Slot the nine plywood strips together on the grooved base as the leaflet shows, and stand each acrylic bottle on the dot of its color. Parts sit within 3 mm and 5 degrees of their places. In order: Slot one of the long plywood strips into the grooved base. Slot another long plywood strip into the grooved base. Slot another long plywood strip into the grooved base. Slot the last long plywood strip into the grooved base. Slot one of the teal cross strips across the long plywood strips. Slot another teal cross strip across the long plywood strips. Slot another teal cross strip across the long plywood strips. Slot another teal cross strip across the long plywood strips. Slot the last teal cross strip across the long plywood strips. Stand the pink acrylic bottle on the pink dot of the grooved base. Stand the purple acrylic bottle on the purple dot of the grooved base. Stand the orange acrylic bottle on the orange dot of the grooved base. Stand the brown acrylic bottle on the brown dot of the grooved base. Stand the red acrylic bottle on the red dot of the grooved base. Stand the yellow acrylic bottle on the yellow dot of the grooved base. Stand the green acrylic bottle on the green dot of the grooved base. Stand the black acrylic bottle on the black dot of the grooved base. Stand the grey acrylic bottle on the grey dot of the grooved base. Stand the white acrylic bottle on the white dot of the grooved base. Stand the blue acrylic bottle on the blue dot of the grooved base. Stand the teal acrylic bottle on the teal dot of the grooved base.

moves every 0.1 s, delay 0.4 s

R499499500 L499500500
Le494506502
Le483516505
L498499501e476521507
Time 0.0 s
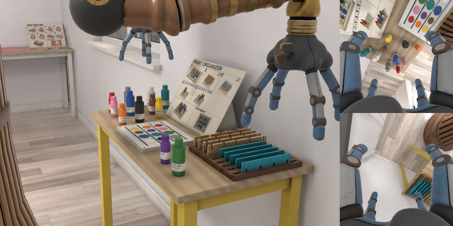C515 R568559461500600500485500599195t500390679i609500679m500609679r391500679e465500441 L473558689500600500515500401195t500610679i610500679m500390679r390500679e463494586

Le474521508
Le474520509
R498499501 Le474518510
Le475516511
Le476515512
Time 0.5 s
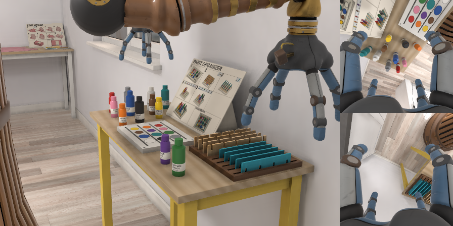C515 R568559461500600500485500599195t500390679i609500679m500609679r391500679e466500441 L473557689499600500515500401195t500610679i610500679m500390679r390500679e457500588

Le477514512
Le477512513
Le478511513
Le480509512
Le482508512
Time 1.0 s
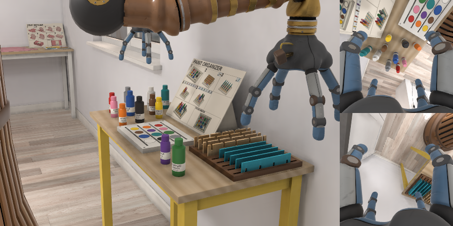C515 R568559461500600500485500599195t500390679i609500679m500609679r391500679e465500441 L473557689499600500515500401195t500610679i610500679m500390679r390500679e442510593

Le483507512
Le484506512
Le486504511
Le487503510
Le488503510
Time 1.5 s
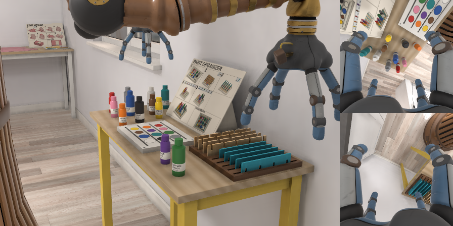C515 R568559461500600500485500599195t500390679i609500679m500609679r391500679e466500441 L473557689499600500515500401195t500610679i610500679m500390679r390500679e429516600

Le489503509
Le491502508
Le492502508
Le492501508
Le493501507
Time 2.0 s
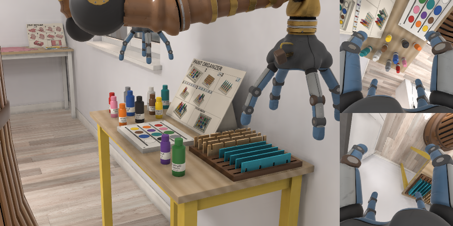C515 R568559461500600500485500599195t500390679i609500679m500609679r391500679e466500441 L473557689499600500515500401195t500610679i610500679m500390679r390500679e421519606

hold
L499500500e498500504
hold
hold
hold
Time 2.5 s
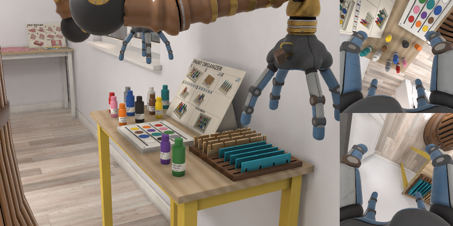C515 R568559461500600500485500599195t500390679i609500679m500609679r391500679e466500441 L473558689499600500515500401195t500610679i610500679m500390679r390500679e415520610

Rt500505500i495500500m500495500r505500500 L497499499500506500500t500494500i494500500m500506500r506500500
Rt500511500i489500500m500489500r511500500 L496499498500514500500t500489500i489500500m500511500r511500500
Rt500511500i489500500m500489500r511500500 L495500498500522500500t500489500i488500500m500512500r512500500
Rt500509500i489500500m500489500r511500500 L494500497500527500500t500491500i489500500m500511500r511500500
Rt500506500i489500500m500489500r511500500 L494499496500530499500t500494500i489500500m500511500r511500500
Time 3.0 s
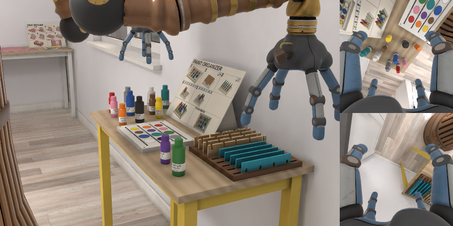C515 R568559461500600500485500599195t500391679i609500679m500609679r391500679e466500441 L473558689500600500514500401195t500610679i610500679m500390679r390500679e414520611

Rt500505500i489500500m500489500r511500500 L494499497500530499500t500495500i489500500m500511500r511500500
Rt500506500i489500500m500489500r511500500 L494500497500530500500t500495500i489500500m500511500r511500500
Rt500507500i489500500m500489500r511500500 L494500496500530501500t500493500i489500500m500511500r511500500e503500495
Rt500508500i489500500m500489500r511500500 L494499497500530500500t500492500i489500500m500511500r511500500e508500491
Rt500508500i489500500m500489500r511500500 L495499496500531500500t500491500i489500500m500511500r511500500e509499490
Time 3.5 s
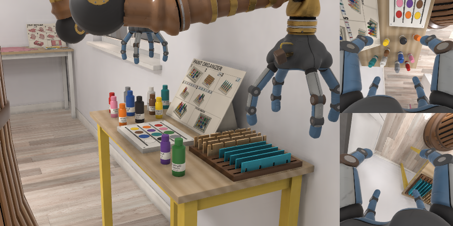C515 R568559461500600500485500599167t500405679i592500679m500592679r408500679e466500441 L471557688500600500466500406166t500594679i591500679m500409679r409500679e410521610

Rt500508500i489500500m500489500r511500500 L494499496500530501500t500491500i488500500m500512500r512500500e509499490
Rt500509500i489500500m500489500r511500500 L493500496500530501500t500491500i488500500m500512500r512500500e509499491
Rt500509500i488500500m500488500r512500500 L493500497500530500500t500491500i488500500m500512500r512500500e507499491
Rt500509500i488500500m500488500r512500500 L494499497500528500500t500491500i488500500m500512500r512500500e506499493
Rt500509500i488500500m500488500r512500500 L495499497500522501500t500491500i488500500m500512500r512500500e506499495
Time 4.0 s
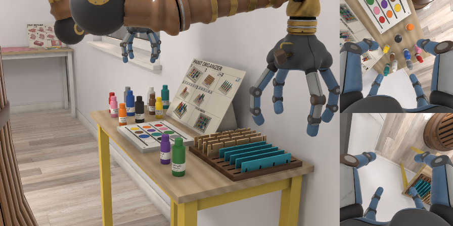C515 R568559461500600500485500599139t500417679i575500679m500575679r425500679e466500441 L468557686500600500420500440138t500583679i575500679m500425679r425500679e410522607

Rt500511500i487500500m500487500r513500500 L496500498500514501500t500489500i488500500m500512500r512500500e506499496
Rt500512500i487500500m500487500r513500500 L498500499500507500500t500488500i487500500m500513500r513500500
Rt500512500i487500500m500487500r513500500 Lt500488500i487500500m500513500r513500500
Rt500513500i487500500m500487500r513500500 Lt500487500i487500500m500513500r513500500
Rt500513500i487500500m500487500r513500500 Lt500487500i487500500m500513500r513500500
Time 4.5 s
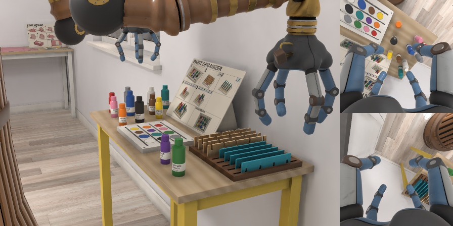C515 R568559461500600500485500599108t500431679i558500679m500558679r442500679e466500441 L465557685500600500401500486107t500569679i557500679m500443679r443500679e411522602

Rt500513499i487500499m500487499r513500499 Lt500487500i487500500m500513500r513500500
Rt500513499i486500499m500486499r514500499 Lt500487500i488500500m500512500r512500500
R498499500t500513500i487500500m500487500r513500500 L498499500t500487499i494500499m500506499r506500499
R497498500t500512500i488500500m500488500r512500500 Lt500487499i495500499m500505499r505500499e507498497
Rt500511500i495500500m500495500r505500500 Lt500497499i494500498m500506498r506500498
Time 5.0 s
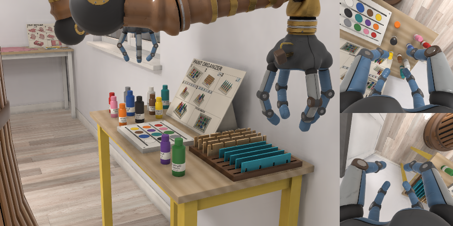C515 R568559461500600500485500599069t500451679i539500679m500539679r461500679e466500441 L465558684500600500401500490068t500549679i539500679m500461679r461500679e411522602

Rt500512500i494500499m500494499r506500499 Lt500490495i480500491m500520491r520500491
Rt500512500 L498500500t500497500i500500501m500500501r500500501
R499499500t500502498i492500497m500492497r508500497 Lt500498501i504500502m500496502r496500502
Rt500511493i479500489m500479489r521500489 Lt500501503
Rt500502499i499500499m500499499r501500499 Lt500498499i497500498m500503498r503500498
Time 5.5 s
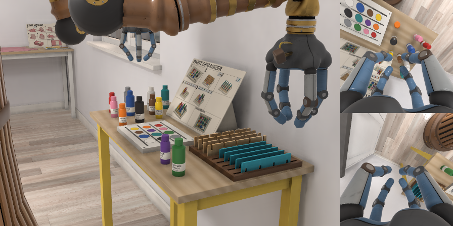C515 R568559461500600500485500599035t500469679i524500679m500524679r476500679e465500441 L465557684500600500401500490041t500533678i527500678m500473678r473500678e412522601

Rt500511497i491500495m500491495r509500495 L499499500t500489494i483500491m500517491r517500491
Rt500515493i483501488m500482488r517501488 L499499501t500499501i502500501m500498501r498500501
Rt500519489i475500482m500475482r525500482 L499498502
Rt500493504i508501505m500507504r492501505 L499498502501500500500e501500503
Rt500493504i507501505m499507504r493501505 L499498502t500502501e499501504
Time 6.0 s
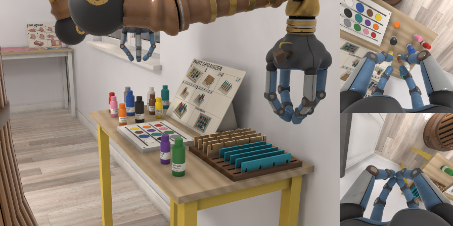C515 R568559461500600500485500599012t500482676i512499675m500513675r488499675e465500441 L465557684500600500401500490033t500528678i524500677m500476677r476500677e412522601

Rt500493505i511500506m499510506r489500506 L499498504502500500500e500500504
Rt500497502i507500503r493500503 L499497504e501499504
Rm500504502 L499496504502500500500e500499505
Rm501501500 L499497504502500501500e499500505
Rm501500500 L499497504502500501500e499500505
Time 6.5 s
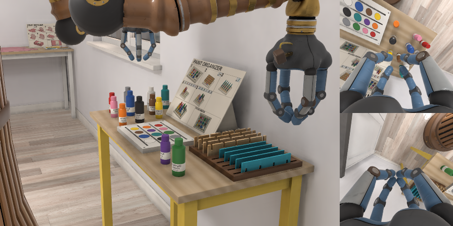C515 R568559461500600500485500599014t500482677i515500676m500515676r485500676e465500441 L465557686500600501401500490036t500528679i528500679m500472679r472500679e412522602

Ri500501500 L498497504502500500500e498500505
L498497505502500500500e497500505
L498498504502500501500e497500505
L498498503502500501500e497500505
L498498503502500500500e496501504
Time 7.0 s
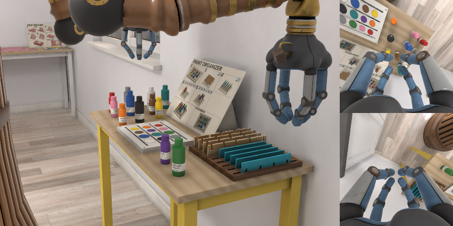C515 R568559461500600500485500599020t500480679i520499679m500520679r480499679e465500441 L465555688498600505401499490037t500528679i528500679m500472679r472500679e411522605

L497499502502500500500e495501504
L497500501502500501500e495500503
L497500500502500501500e495500503
L497501500502500501500e495501503
L497502499e495501503
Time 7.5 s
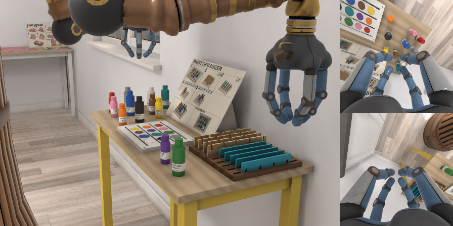C515 R568559461500600500485500599020t500480679i520500679m500520679r480499679e465500441 L465554690497600509401498490037t500528679i528500679m500472679r472500679e408522607

L497502498501500501500e495500502
L497502497501500501500e495500501
L498503496e495501501
L498503496501500501500e496501500
L498503496e496500500
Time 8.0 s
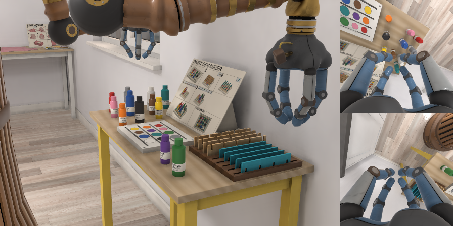C515 R568559461500600500485500599020t500480679i520500679m500520679r480499679e465500441 L464555690495599512401496489037t500528679i528500679m500472679r472500679e404523608

L498504495e496500500
L498504494e496501499
L498504493e497501499
L499503494500500501500e498500499
L499503494e499500500
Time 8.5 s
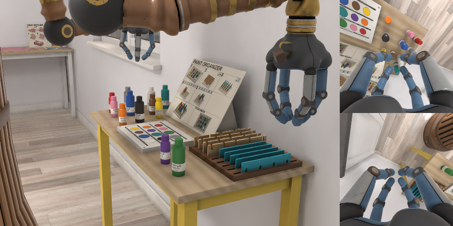C515 R568559461500600500485500599020t500480679i520500679m500520679r480499679e465500441 L463557688493599513401495489037t500528679i528500679m500472679r472500679e400523608

L499503494
L499503495
L500503495
L499502495499501500500
L499502496
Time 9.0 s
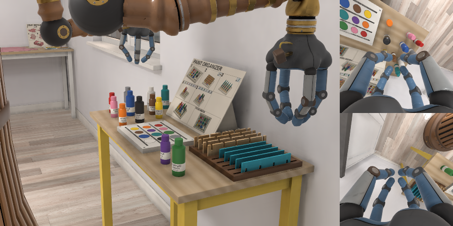C515 R568559461500600500485500599020t500480679i520500679m500520679r480499679e465500441 L463559685492599513401494489037t500528679i528500679m500472679r472500679e398524607

L499501497
L499501498
L499500499
hold
hold
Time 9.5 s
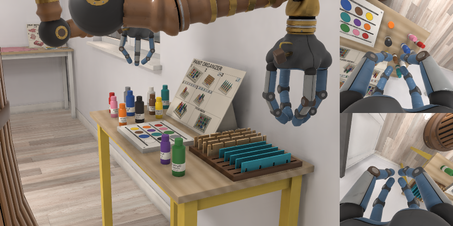C515 R568559461500600500485500599020t500480679i520500679m500520679r480499679e465500441 L463561682492599513401493490037t500528679i528500679m500472679r472500679e396524606

L499500500
L500500500
L502500500
L505499501499500499500
L508499501
L511499502498500498500
L513499503498501498500
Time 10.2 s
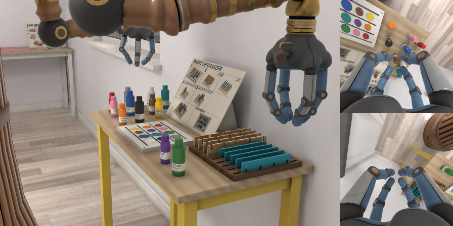C515 R568559461500600500485500599020t500480679i520500679m500520679r480499679e465500441 L463561682492599513401493490037t500528679i528500679m500472679r472500679e396524605

L514498504498501498500e507497514
L515498504498501497500e506497517
L515498507497500497500e507497519
L514499507497501498500e508496520
L513498508497501499500e507495521
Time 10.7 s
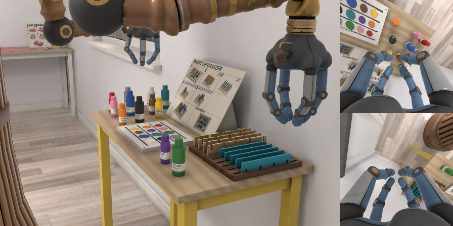C515 R568559461500600500485500599020t500480679i520500679m500520679r480499679e465500441 L469561683494599510401495491037t500528679i528500679m500472679r472500679e400523609

L510499509e505495522
L508500510498500499500e503494522
L504500511497500499500e501494523
L501501511497500500500e500493523
L498502512498500501500e498494523
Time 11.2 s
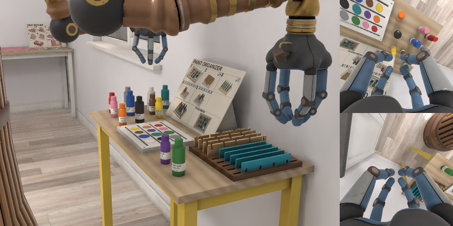C515 R568559461500600500485500599020t500480679i520500679m500520679r480499679e465500441 L478560686497600505400498492037t500528679i528500679m500472679r472500679e403522618

L496503511498500502500e497494522
L493504511498500502500e496494521
L492503510498499502500e495493519
L491504509498499502500e495494517
L490504508499499502500e495495515
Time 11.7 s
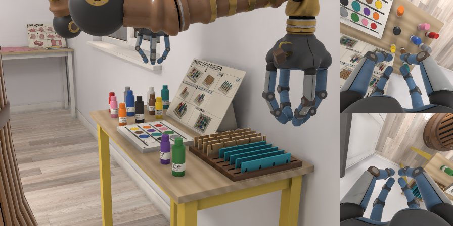C515 R568559461500600500485500599020t500480679i520500679m500520679r480499679e465500441 L480561692496600501400496492037t500528679i528500679m500472679r472500679e403519630

L491503506499499502500e496495512
L492502505e497495510
L494502503499500501500e498497508
L496501501
hold
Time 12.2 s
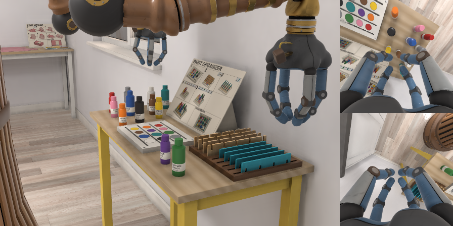C515 R568559461500600500485500599020t500480679i520500679m500520679r480499679e465500441 L476564697491600498401491491037t500528679i528500679m500472679r472500679e399516638

hold
hold
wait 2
L499498499
hold
L499499499
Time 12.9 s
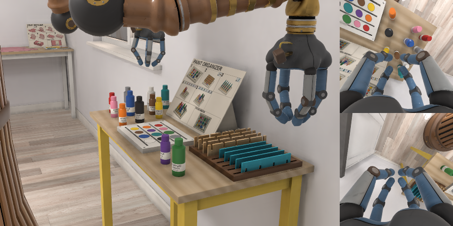C515 R568559461500600500485500599020t500480679i520500679m500520679r480499679e465500441 L474565699490599497401489491037t500528679i528500679m500472679r472500679e398515641

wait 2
B501503505
B503511519
B505521536
B507529549
B507533555
B507531553
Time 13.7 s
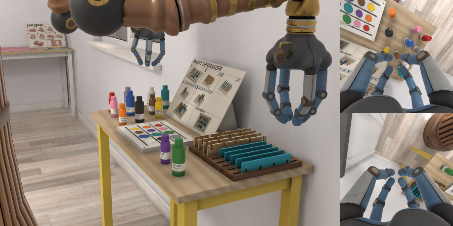C515 R568559462500600501485499599020t500480679i520500679m500520679r480499679e466500442 L473565699490599497401489490037t500528679i528500679m500472679r472500679e397515641

B506524542
B503513524
hold
hold
hold
